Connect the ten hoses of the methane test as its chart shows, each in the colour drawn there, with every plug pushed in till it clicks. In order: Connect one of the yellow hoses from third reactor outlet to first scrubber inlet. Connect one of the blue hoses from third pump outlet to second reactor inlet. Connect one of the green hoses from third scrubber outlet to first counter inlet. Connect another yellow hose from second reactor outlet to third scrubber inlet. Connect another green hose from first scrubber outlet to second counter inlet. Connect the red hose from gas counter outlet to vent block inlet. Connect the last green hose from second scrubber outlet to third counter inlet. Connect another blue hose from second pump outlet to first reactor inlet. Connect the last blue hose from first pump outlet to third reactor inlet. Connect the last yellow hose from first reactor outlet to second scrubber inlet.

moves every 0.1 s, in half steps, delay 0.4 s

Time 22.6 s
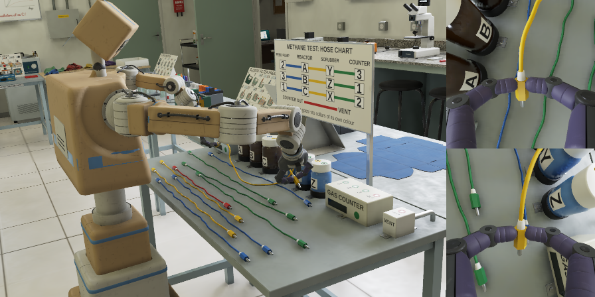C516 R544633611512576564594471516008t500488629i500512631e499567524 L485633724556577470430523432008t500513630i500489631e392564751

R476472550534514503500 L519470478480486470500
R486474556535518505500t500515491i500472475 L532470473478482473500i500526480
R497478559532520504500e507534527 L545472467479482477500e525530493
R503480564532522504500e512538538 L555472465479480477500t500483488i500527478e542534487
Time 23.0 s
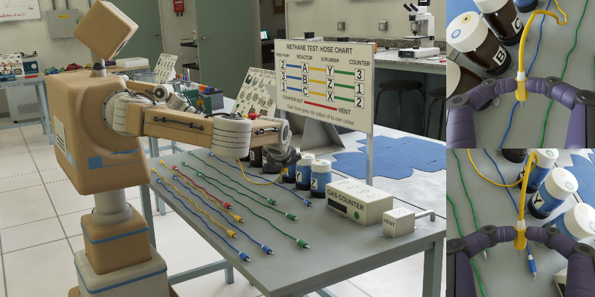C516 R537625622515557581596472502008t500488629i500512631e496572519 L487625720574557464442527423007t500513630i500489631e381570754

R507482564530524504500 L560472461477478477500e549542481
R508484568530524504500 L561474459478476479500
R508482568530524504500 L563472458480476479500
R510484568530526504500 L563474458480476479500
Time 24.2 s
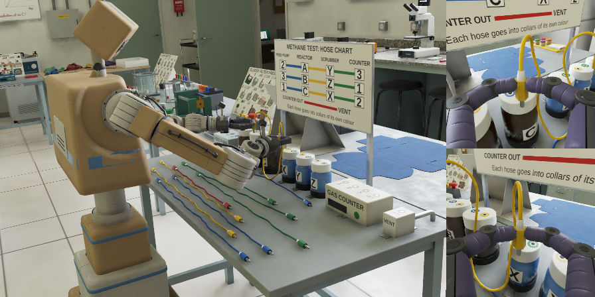C516 R541613663552503585585498448007t500487630i500511631e496601548 L522609700600503491491502400007t500513630i500489631e406596737

R510506520500500500500 L524506496e517510473
R505502511 L512500497e510508483
Le504504493
hold
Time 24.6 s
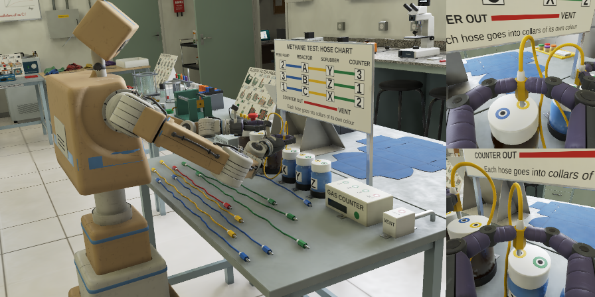C516 R547616674555500583583500445007t500487630i500511631e495603561 L535611698600499494494500400007t500513630i500489631e415599727

hold
L498498499
hold
hold
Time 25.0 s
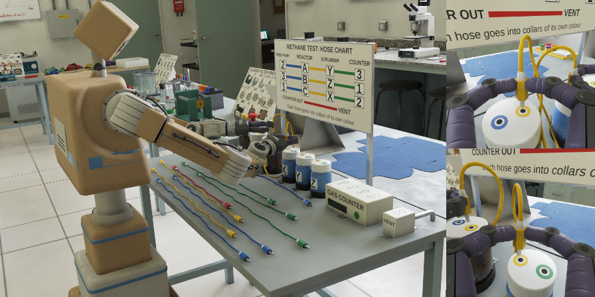C516 R549617677555500583583500445007t500487630i500511631e494604566 L539612698600499494494500400008t500513630i500489631e417600724

R499496498 L499496496
hold
R499498498
hold
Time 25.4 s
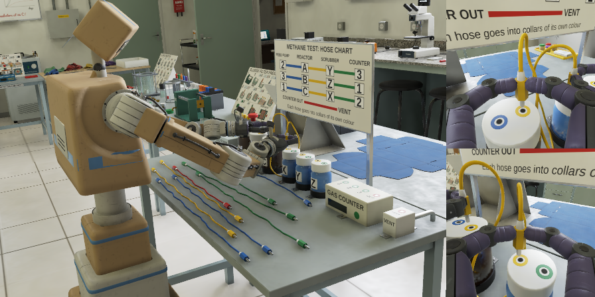C516 R549617677555500583583500445007t500487630i500511631e495604565 L539612698600500494494500400008t500513630i500489631e417601724

hold
R498500501 L500502500
R500504500 L501508502
R499504498 L500506500
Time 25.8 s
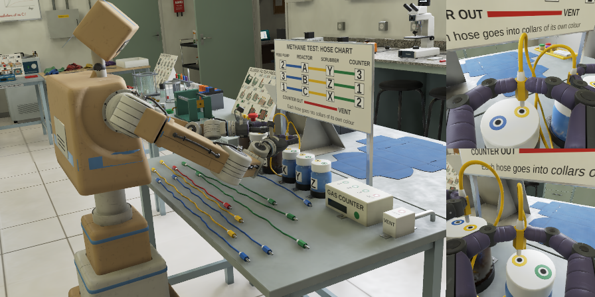C516 R549617677555500583583500445007t500487630i500511631e495604565 L539612698600500494494500400008t500513630i500489631e417601723

R498502499 L498504501
R498504499 L496506499
R498508499 L496508499
R498512499 L498510501
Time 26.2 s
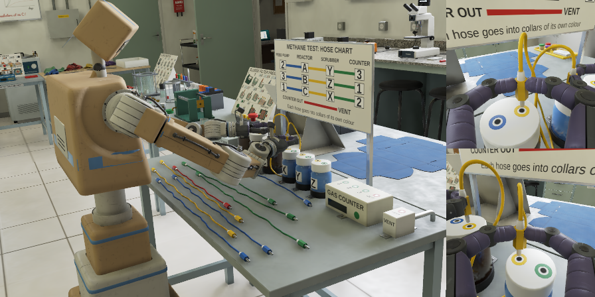C516 R549618677555500583583500445007t500487630i500511631e494604566 L539613698600500494494500400008t500513630i500489631e418601723

R496514499 L498514501
R498518499 L498518499
R498522501e495502514 L498524499
R498522501 L498524499
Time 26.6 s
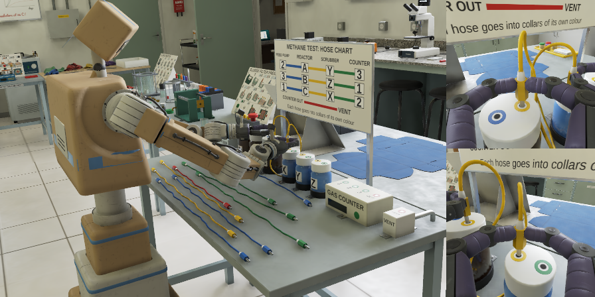C516 R550620677555500583583500445007t500487630i500511631e494605566 L539615698600500494494500400007t500513630i500489631e418602722

R496524499 L498526501
hold
R498518501t500517487i500474479 L498516501
R498502499 L498504499
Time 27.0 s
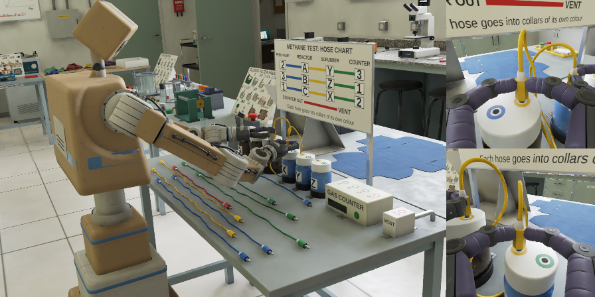C516 R550622677555499583583500445007t500487630i500511631e493606568 L539617698600498494494500400007t500513630i500489631e418603720

R498494499 L498496499
R498492499 L498494499
hold
hold
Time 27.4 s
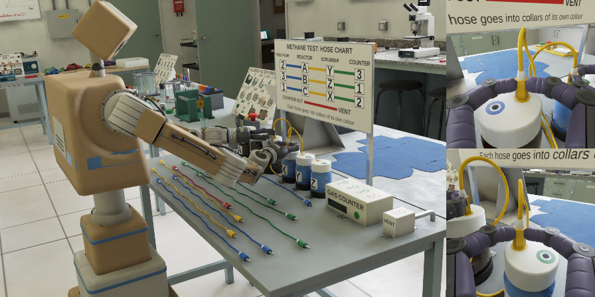C516 R549624677555499583583500445007t500487630i500511631e492606569 L539619698600498494494500400007t500513630i500489631e418604719

Rt500509494i500485491 Lt500491494i500515491
Rt500499500i500499500 Lt500500499i500501500
Rt500498500i500502500 Lt500502500i500498500
Rt500496500i500504500 Lt500504500i500496500
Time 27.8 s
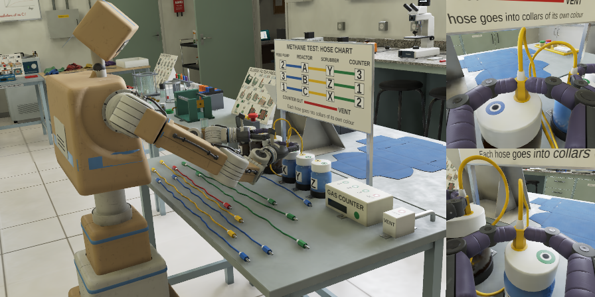C516 R549624677555501583583500445007t500487630i500511631e493606568 L539619698600500494494500400007t500513630i500489631e418604720

Rt500490502i500511500 Lt500510501i500489500
Rt500491500 Lt500509500i500489499
Rt500496500i500507500 Lt500504500i500493500
Rt500500499i500502500 Li500498500
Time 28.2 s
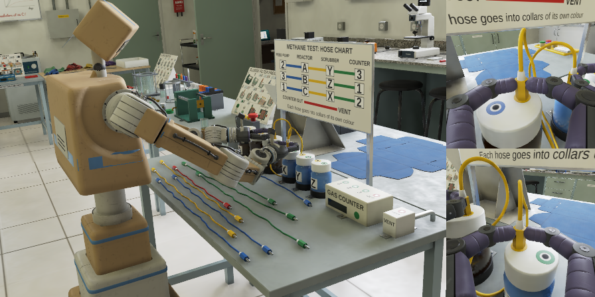C516 R549623677555500583583500445009t500486630i500512631e493606567 L539618698600500494494500400009t500514630i500488631e418604720

hold
hold
hold
hold
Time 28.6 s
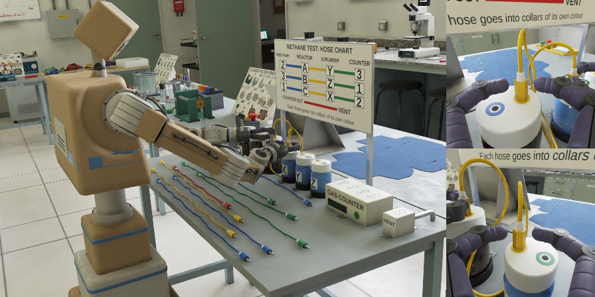C516 R550623677555500583583500445028t500477630i500521631e493606568 L539618698600500494494500400028t500523630i500478631e418604720

hold
L496496501
R495496497 L494496500
R494496493 L492496500
R490496486 L484496500
R484496479 L473496501
R477494469 L461494500502502501500e479494529
R472492458498498499500 L451494503503504503500
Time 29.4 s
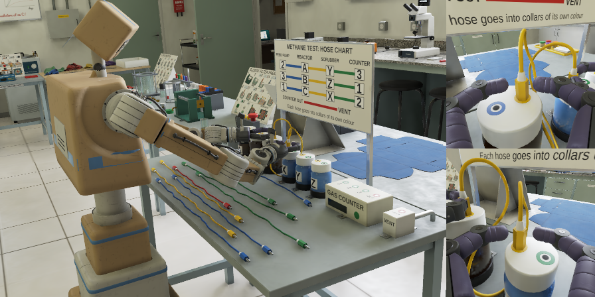C516 R549623677555500583583500445027t500478630i500521631e493606567 L539618698600500494494500400027t500522630i500479631e417604720

R473492447491494496500 L444492507505506505500
R476494442484488496500 L442494509513510509500
R482494441478484496500e522452428 L443496513518514514500
R486494442473480493500e524440434 L450496515521518517500
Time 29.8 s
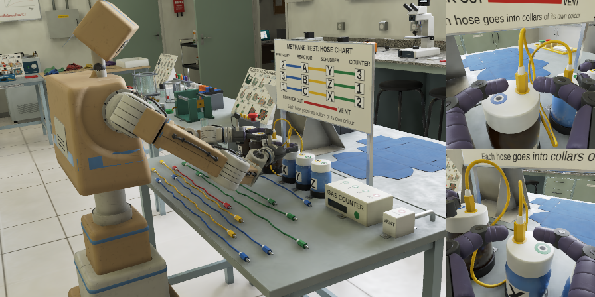C516 R546623672555500583583500445027t500478630i500521631e493606562 L534618698600500494494501400027t500522630i500479631e414604725

R488496441469478492500 L451498517522520521500
R490496439467478494500 L451498517525522522500
R490496439467478494500 L451498517525522522500
R490496439467478492500 L451498517525520522500
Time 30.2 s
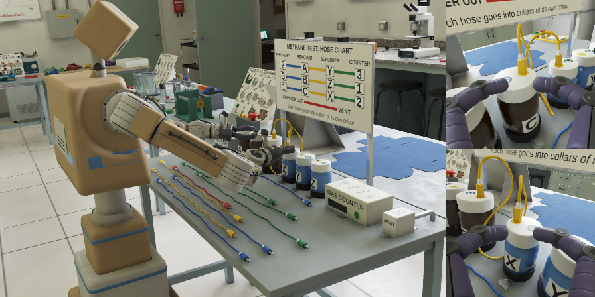C516 R541622660549508586587492451027t500478630i500521631e496600546 L522618700599508487487508401026t500522630i500479631e404599736

R488496441467478494500 L451498517525520522500e480438526
R490496440467478494500 L451498517525522524500
R490496440467478494500 L451498519525520524500
R490494439467478494500 L451498517525520524500
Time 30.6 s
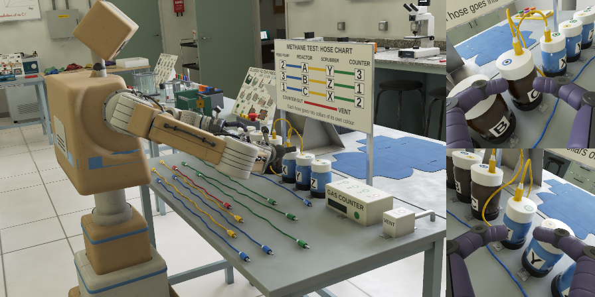C516 R539622647537527589592478469026t500478630i500521631e498587532 L511618704593526476470522407026t500522630i500479631e396587746

R490496439465480495500 L455498516525520522500
R491498434465480495500 L459500515525520524500
R495504427465484499500 L464506514524518527500
R499508419463488502500e501460496 L473512514524514527500
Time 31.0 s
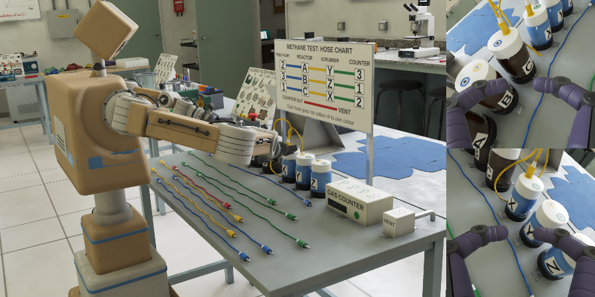C516 R536622634525546585594468490026t500478630i500521631e498576523 L500619707584546470453533418026t500522630i500479631e391575751

R503512410462492504500 L480518511526512526500
R503516404460496507500 L486522510526510526500
R505520401461498508500 L488524509524508527500
R507518401460498507500 L489522511525508524500
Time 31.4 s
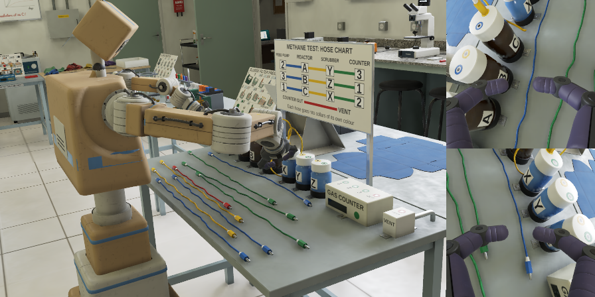C516 R534623620516565575593464511026t500478630i500521631e496568519 L491620711570564469436537432026t500522630i500479631e391567752

R505518401458498507500 L489522511525508524500
R504520400458498507500 L488524509526508526500e559470466
R504520400458498507500e511478520 L488526509526508526500
R505520403458498507500e514466527 L490522509525508524500
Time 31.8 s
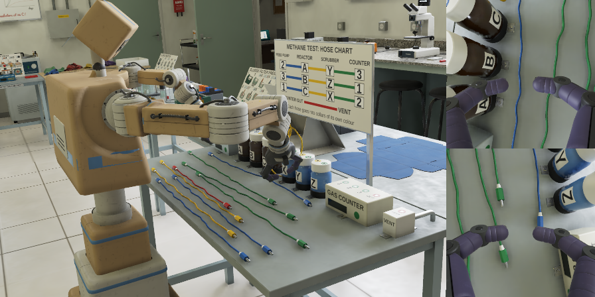C516 R535628599511583555593473523026t500478630i500521631e495562516 L488626713554581478424535444026t500522630i500479631e399561749

R505518410460500507500e514468529 L490522509523508523500
R502514417466500505500e512474530 L490520509520506521500
R501510434472500505500e511478526 L492514508517504516500
R501504456480500503500e510486522 L493510504513504511500
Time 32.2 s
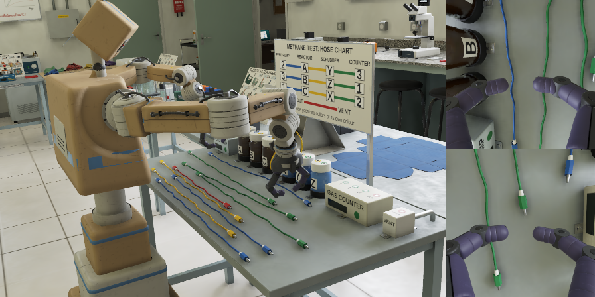C516 R536633576505596529594485532026t500478630i500521631e496558518 L485633716536593491415529456026t500522630i500479631e411555742

R500500477488500501500 L492506502508502506500
R500498492 L494500502
R498498499498500499500
hold
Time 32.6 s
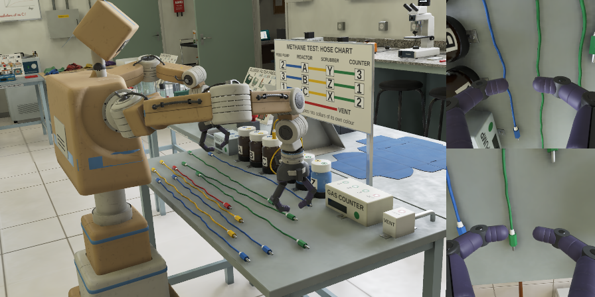C516 R537638558500600506594498534026t500478630i500521631e497553521 L483637718521598504409521464026t500522630i500479631e420553734

hold
B502504502
B506515510
B511529520
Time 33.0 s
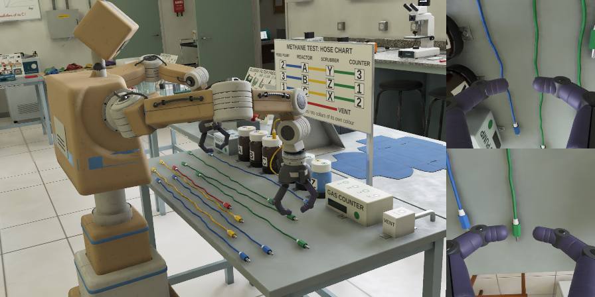C516 R538638555500600500594500535026t500478630i500521631e498552523 L483638719519598507408520466026t500522630i500479631e422553732

B515541528
R496492507 B516546531
B516544530
B514537525
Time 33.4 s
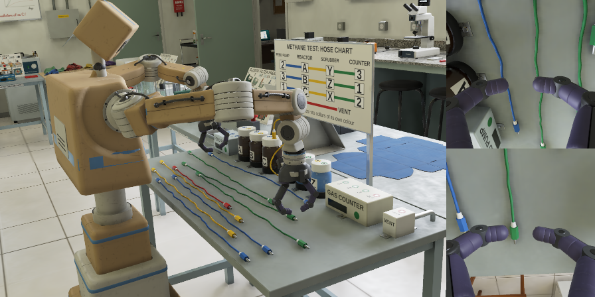C516 R538639558500600501593500536026t500478630i500521631e499552527 L481638722518598508409520465026t500522630i500479631e420553735

B509524517
hold
hold
hold
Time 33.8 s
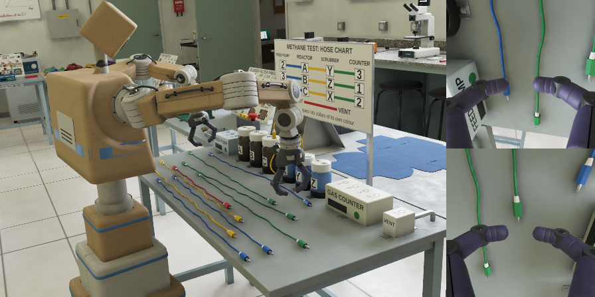C516 R539638593500600500590500544026t500478630i500521631e503552556 L468639750518598509412520457026t500522630i500479631e407553757

R498498501
hold
hold
hold
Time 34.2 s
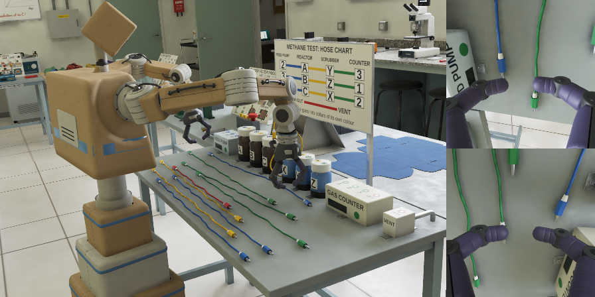C516 R540638603500600500589500547026t500478630i500521631e504552566 L464638758518598509413520454026t500522630i500479631e402553764

hold
R503502505500502500500 L501504504500498500500
R512510515500506500500 L508512508499494502500
R525522524500512500500 L518524512497490503500
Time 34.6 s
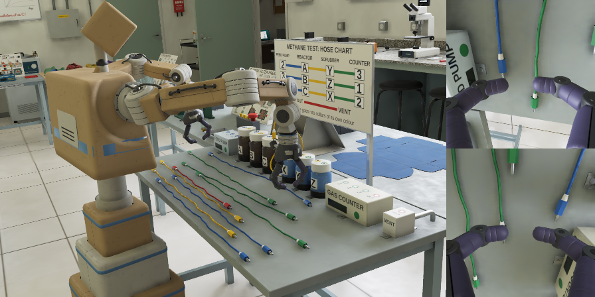C516 R540638603500600500589500547026t500478630i500521631e504552566 L464638758517598510413520454026t500522630i500479631e402553764

R538532533499516498500 L523534517497486503500
R543536538499516498500 L527540517497484505500
R541536537499516498500 L527540517497484505500
R533536530499514498500 L523538515499486502500
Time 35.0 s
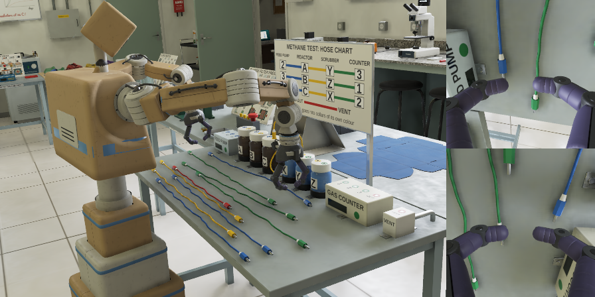C516 R541640604500600500590500545026t500478630i500521631e505553568 L465640759516598509414519452026t500522630i500479631e404554762

R522532519501510498500 L513532511500490500500
R509528510 L506528507500494500500
R501522502 L499524502
R498514501 L498516501
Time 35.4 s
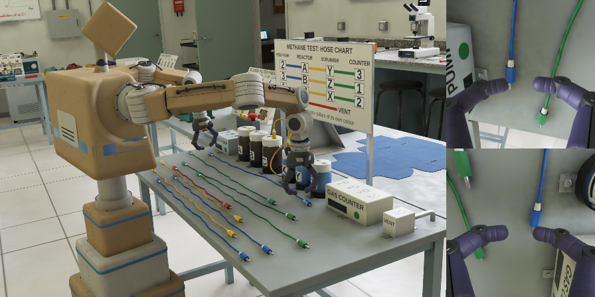C516 R551648612500600500594501533026t500478630i500521631e509558583 L471649763511599508420514442026t500522630i500479631e412561755

R496508501 L498510501
R496502501500500500500
hold
hold
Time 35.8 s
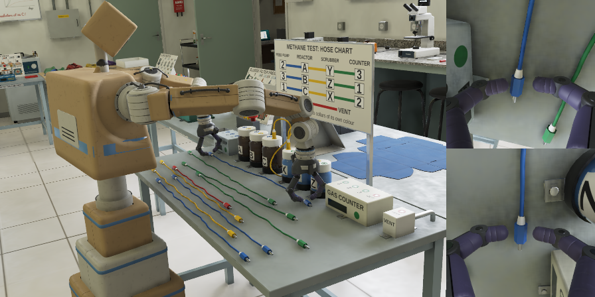C516 R554655614500600500596500529026t500478630i500521631e510563590 L474656764510599508423512438026t500522630i500479631e417567749

hold
hold
R494496500 L492498500
R490494503 L488496501
